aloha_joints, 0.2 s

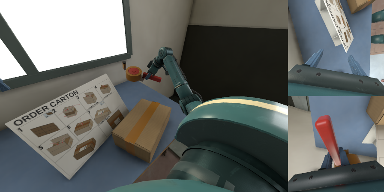R joints 42 45 6 76 48 -95 139, 564 -516 200, 54 10 -83, -44 88 -18, 22. L joints 107 12 -86 41 106 -106 -76, 585 109 342, -7 -16 -98, -94 33 1, 80. Torso joints 336. Base. Head -42 37. Camera 94 -59 528, 59 -53 -60, -67 -74 0
[1.875, 0.201, -1.507, 0.709, 1.857, -1.848, -1.322, 0.72, 0.737, 0.783, 0.111, 1.332, 0.839, -1.657, 2.418, 0.20, 0.336, 0.000, 0.000, 0.000, -0.734, 0.648]

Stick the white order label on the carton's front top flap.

[1.875, 0.203, -1.507, 0.713, 1.857, -1.848, -1.320, 0.72, 0.725, 0.750, 0.092, 1.199, 0.756, -1.634, 2.530, 0.00, 0.336, 0.000, 0.000, 0.000, -0.734, 0.648]
